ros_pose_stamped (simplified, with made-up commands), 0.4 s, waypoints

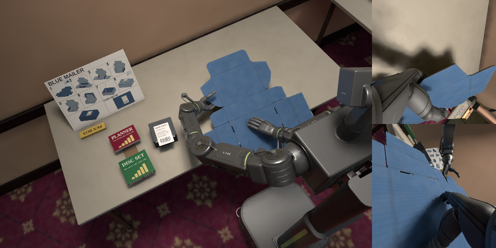R 389 5 765, 46 -3 -89, 75 55 37, 81, tips 12 -31 88, 18 110 90, 4 109 91, -11 111 88, -26 105 69. L 618 136 893, 14 -97 20, -23 16 96, 50, tips 13 -8 104, 17 -71 105, 3 -71 105, -11 -72 102, -23 -73 92. Base. Camera -138 546 2112, 48 -15 -87, -43 -90 -9
right_pose: {position: {x: 0.3887, y: 0.0046, z: 0.7649}, orientation: {x: 0.462, y: 0.854, z: 0.101, w: 0.215}}
right_gripper: {position: 0.0806}
right_thumb: {thumb_x: 0.0122, thumb_y: -0.0313, thumb_z: 0.0885}
right_index: {index_x: 0.0176, index_y: 0.1102, index_z: 0.0895}
right_middle: {middle_x: 0.0040, middle_y: 0.1095, middle_z: 0.0914}
right_ring: {ring_x: -0.0107, ring_y: 0.1111, ring_z: 0.0878}
right_little: {little_x: -0.0260, little_y: 0.1055, little_z: 0.0694}
left_pose: {position: {x: 0.6182, y: 0.1362, z: 0.8927}, orientation: {x: 0.634, y: -0.020, z: 0.135, w: 0.762}}
left_gripper: {position: 0.0499}
left_thumb: {thumb_x: 0.0130, thumb_y: -0.0082, thumb_z: 0.1041}
left_index: {index_x: 0.0174, index_y: -0.0709, index_z: 0.1052}
left_middle: {middle_x: 0.0034, middle_y: -0.0705, middle_z: 0.1052}
left_ring: {ring_x: -0.0105, ring_y: -0.0717, ring_z: 0.1021}
left_little: {little_x: -0.0231, little_y: -0.0733, little_z: 0.0916}
base: {forward: 0.0000, left: 0.0000, turn_left: 0.000}

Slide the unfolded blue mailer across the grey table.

right_pose: {position: {x: 0.3917, y: 0.0027, z: 0.7562}, orientation: {x: 0.472, y: 0.874, z: 0.052, w: 0.107}}
right_thumb: {thumb_x: 0.0149, thumb_y: -0.0302, thumb_z: 0.0899}
right_index: {index_x: 0.0176, index_y: 0.1094, index_z: 0.0904}
right_middle: {middle_x: 0.0038, middle_y: 0.1103, middle_z: 0.0915}
right_ring: {ring_x: -0.0106, ring_y: 0.1107, ring_z: 0.0872}
right_little: {little_x: -0.0264, little_y: 0.1057, little_z: 0.0690}
left_pose: {position: {x: 0.6123, y: 0.1364, z: 0.8889}, orientation: {x: 0.617, y: -0.081, z: 0.185, w: 0.761}}
left_gripper: {position: 0.0496}
left_thumb: {thumb_x: 0.0129, thumb_y: -0.0082, thumb_z: 0.1041}
left_index: {index_x: 0.0182, index_y: -0.0709, index_z: 0.1055}
left_middle: {middle_x: 0.0034, middle_y: -0.0704, middle_z: 0.1053}
left_ring: {ring_x: -0.0106, ring_y: -0.0717, ring_z: 0.1020}
left_little: {little_x: -0.0229, little_y: -0.0732, little_z: 0.0918}
base: {forward: -0.0001, left: 0.0003, turn_left: 0.000}
